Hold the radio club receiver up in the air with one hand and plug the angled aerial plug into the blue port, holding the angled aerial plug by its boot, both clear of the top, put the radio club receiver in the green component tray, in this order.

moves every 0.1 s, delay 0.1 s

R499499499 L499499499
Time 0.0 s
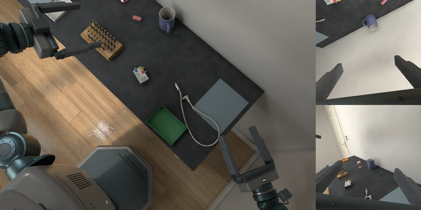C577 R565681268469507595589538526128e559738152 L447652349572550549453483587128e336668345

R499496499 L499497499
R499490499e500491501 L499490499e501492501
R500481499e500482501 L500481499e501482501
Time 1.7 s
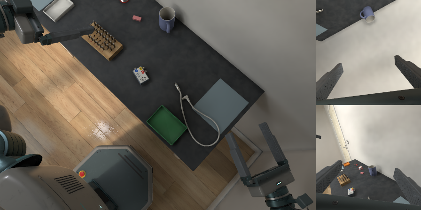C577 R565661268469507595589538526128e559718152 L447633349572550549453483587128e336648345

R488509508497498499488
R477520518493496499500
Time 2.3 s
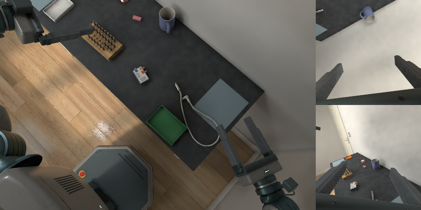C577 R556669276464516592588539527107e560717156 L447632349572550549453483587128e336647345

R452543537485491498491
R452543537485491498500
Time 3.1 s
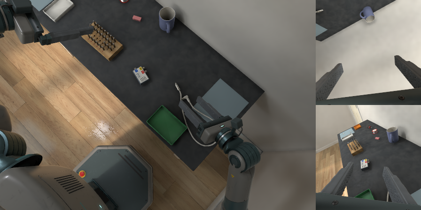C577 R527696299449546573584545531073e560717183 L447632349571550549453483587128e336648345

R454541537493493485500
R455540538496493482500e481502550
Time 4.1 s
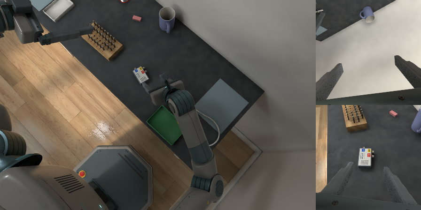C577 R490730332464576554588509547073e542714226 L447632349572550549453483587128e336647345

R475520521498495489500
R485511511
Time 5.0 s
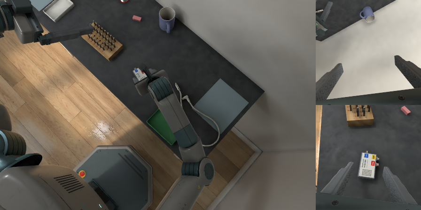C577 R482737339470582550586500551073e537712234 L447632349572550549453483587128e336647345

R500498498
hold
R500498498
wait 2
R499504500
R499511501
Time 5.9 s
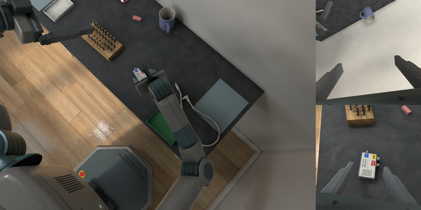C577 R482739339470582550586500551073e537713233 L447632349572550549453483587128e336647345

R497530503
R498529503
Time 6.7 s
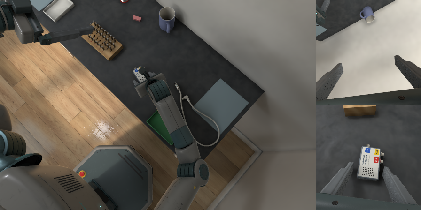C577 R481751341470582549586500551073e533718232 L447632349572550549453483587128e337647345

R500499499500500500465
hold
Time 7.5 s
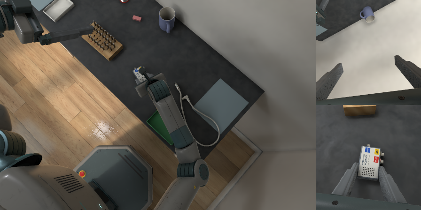C577 R481751341471582549586500551050e533718232 L447633349572550549453484587123e337648345

R501470497 L518520491489498497500
R502460494500502501500 L526529489484496496487
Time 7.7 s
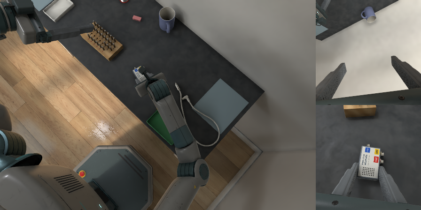C577 R481749341471582549586500551050e533717232 L448634349572551548452486587112e337648346

R507456484499505502500 L532535486480495495500
R514460471498508504500 L535539485478494494488
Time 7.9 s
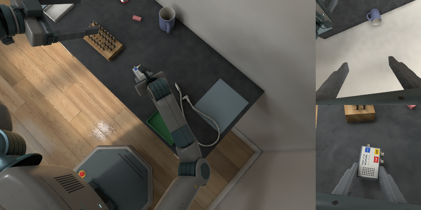C577 R481743340471582549586501550050e534716233 L452639347572553545450495586099e340649347

R521468456497512506500 L536540484477494494500
R526475445496515508500 L536541484476494495488
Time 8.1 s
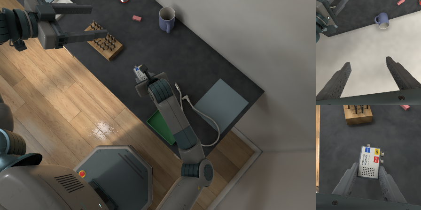C577 R484736334472582550589504545050e539714230 L459647345573557539447511584087e346652350

R529481437495517509500 L536541484476493496500
R530483434495518509500 L536541485476493497488
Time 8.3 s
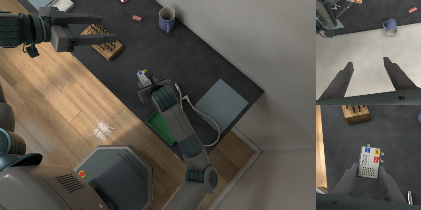C577 R488733327472582550592508538050e541715227 L463652343573559535445520581075e348654351

R531484433495518509500e522513450 L536541485476493497500
R531484433495518509500 L535541485476493498488
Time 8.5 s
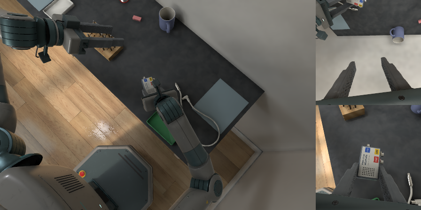C577 R494730315474582551595514527050e547718216 L470660340572563529442534574063e356659354

R531485434494518510500 L534540485477492498500
R530486436495517509500 L534540485477492499488
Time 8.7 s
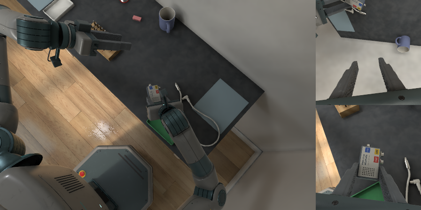C577 R499728304474582552597520517050e550720208 L476666339572565523439544566051e361663355

R526488444495515508500 L535540485477492500500
R521490455496512506500 L535540485476492501490
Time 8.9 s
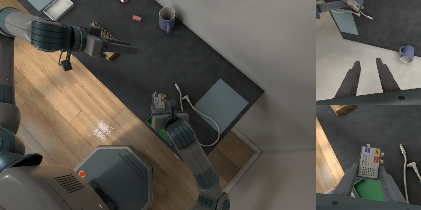C577 R503726295475582552597524508050e553720200 L481673336571568518437551558039e366667356

R513493470497508505500 L535540485476492502500
R507496483 L534540485477491503500
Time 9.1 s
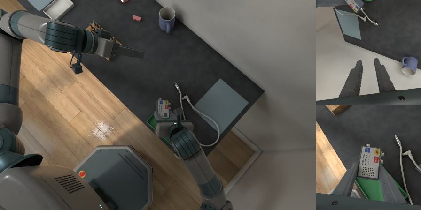C577 R505725291476582552596527503050e554720197 L485678335570570513434556550029e368669356

L533540485477491503500
L533539485477491504500
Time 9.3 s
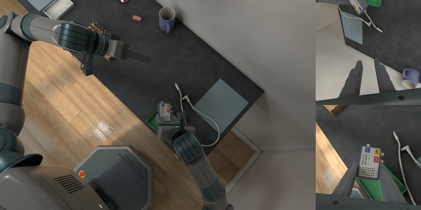C577 R506724288475582551596529500050e555720194 L491684333569572508431561540029e374673356

L533539485477491505500
L532538485478491506497
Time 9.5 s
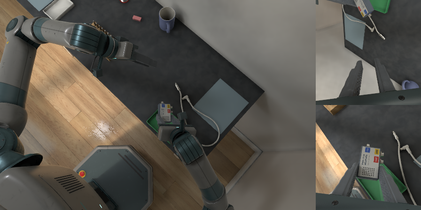C577 R507724288475582551596529500050e555720194 L497692330566575500428564525029e382680356

L532538485478491507500
R500499499501500500500 L531537485478491507500
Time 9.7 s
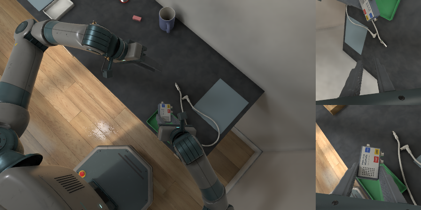C577 R507724288475582551596529500050e555720194 L502698328564577494424564514026e387683355

L530536485478492509500
L529535486479492510500
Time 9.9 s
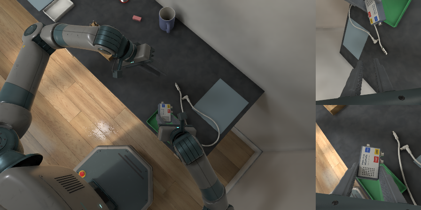C577 R507724288475582551596529500050e555720194 L506703326562578489422562505026e390685354

L528534487480492511500
L528535486480492512500
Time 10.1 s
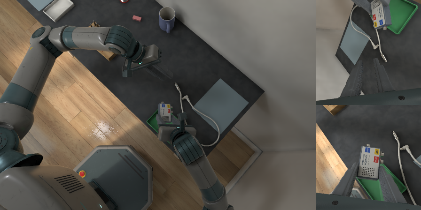C577 R507724288475582552596529500050e555720194 L512709324557580480418556493026e398690352

L527534486481491513500
L527533486482491514500
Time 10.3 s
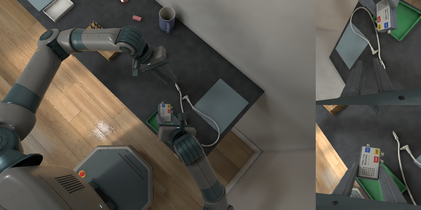C577 R507724288475582552596529500050e555720194 L516715322552581474415549483026e404692351

L526533487483491515500
L526534487484492516500
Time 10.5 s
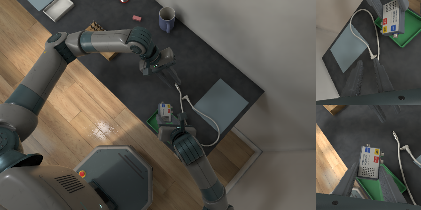C577 R507724288475582552596529500050e555720194 L521720320547583468412540475026e410694349

L526534488485491517500
L527534488486491518500
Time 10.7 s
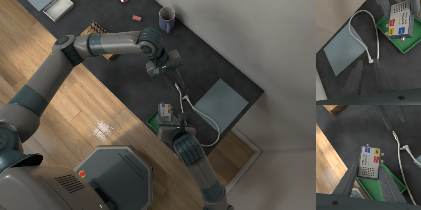C577 R507724288475582552596529500050e555720194 L524725319542583464410532469026e413695348

L526533488487491518500
R499498499 L525531488489491518500
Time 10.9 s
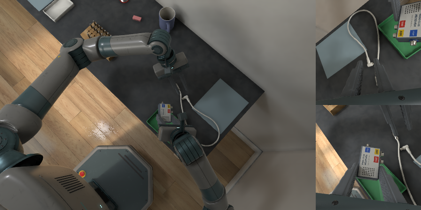C577 R507724288475582552596529500050e555720194 L529731317534584458409518461026e424696344

L520526490492492515500
L515520492495494512500
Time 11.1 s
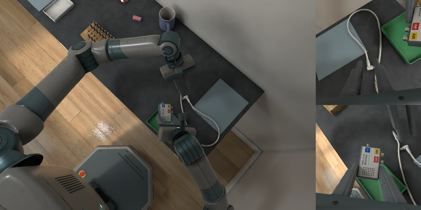C577 R507724288475582552596529500050e555720194 L532735315529584455410509458026e427697342

L509511495497496507500
hold
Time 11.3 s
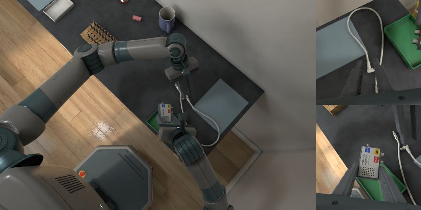C577 R507724288475582552596529500050e555720194 L534738314525585454411502455026e433697340

hold
hold
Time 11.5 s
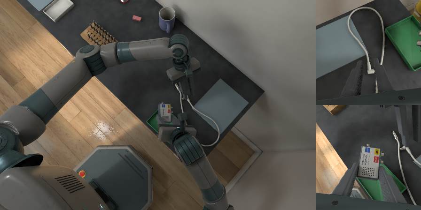C577 R507724288475582552596529500050e555720194 L535739314524585453411500454026e435697339

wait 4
R499499500 L499498499
hold
hold
L499504499
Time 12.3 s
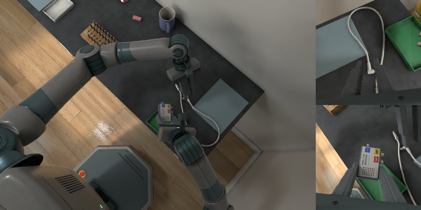C577 R507724288475582552596529500050e555720194 L535739314524585453411500454026e435697339

L500511498500499500500
L501520496
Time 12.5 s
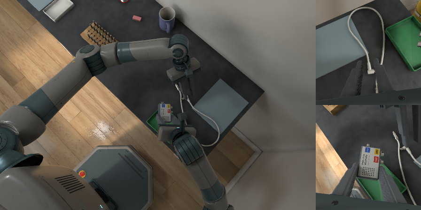C577 R507724288475582552596529500050e555720194 L535740314524585453411500454026e435697339

L503526495500498499500
L503528494
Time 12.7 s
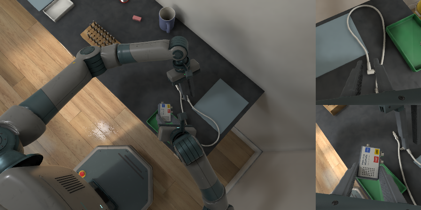C577 R507724288475582552596529500050e555720194 L536743313525585453412500453026e435698338

L502527495
L501521497
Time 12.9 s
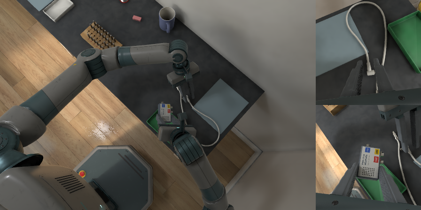C577 R507724288475582552596529500050e555720194 L536749312526585453412500452026e435701336

L500516499
hold
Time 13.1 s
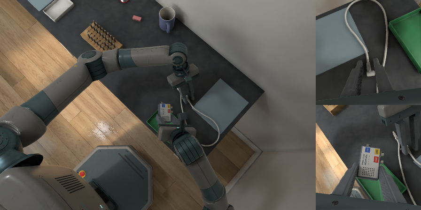C577 R507724288475582552596529500050e555720194 L536751312526585453412500452026e435702336

hold
hold
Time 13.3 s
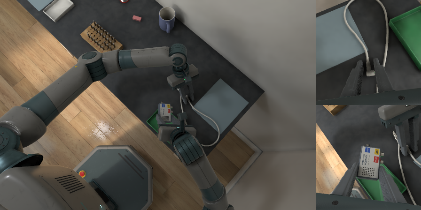C577 R507724288475582552596529500050e555720194 L536753312526585454412500452026e435703335

L499500499500499500474
hold
